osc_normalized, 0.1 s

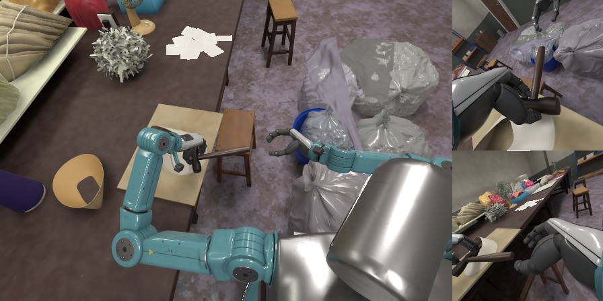R 537 200 101, -20 89 -41, 98 20 -5, 44, tips 15 17 124, 21 76 125, 4 76 125. L 471 457 83, -5 0 -100, -85 52 5, 36, tips 14 -15 124, 19 -64 125, 5 -67 125. Camera 121 248 785, 48 14 -87, 17 -98 -6

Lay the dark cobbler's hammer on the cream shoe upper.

[0.010, -0.101, 0.019, -0.023, -0.005, -0.046, 0.09, 0.000, 0.000, 0.000, 0.000, 0.000, 0.000, 0.000, 0.000, 0.000, 0.011, 0.028, 0.053, -0.002, -0.006, 0.142, 0.56, 0.000, 0.000, 0.000, 0.000, 0.000, 0.000, 0.000, 0.000, 0.000]
